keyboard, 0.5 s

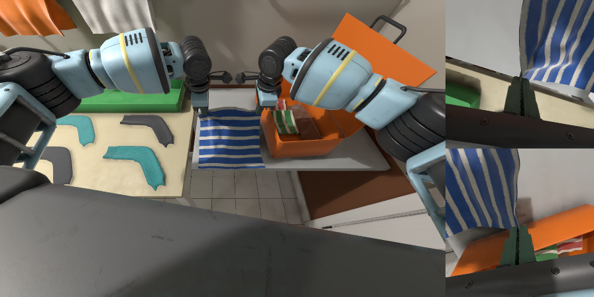R 136 391 422, 1 98 18, -3 -18 98, 2. L -69 389 418, 0 98 19, 1 19 -98, 2. Base. Head 9 57. Camera 1300, 0 84 54, 100 0 0

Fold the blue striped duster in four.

R> a1 f1 w35 i2 x2 L> a1 f1 w36 i2 x2
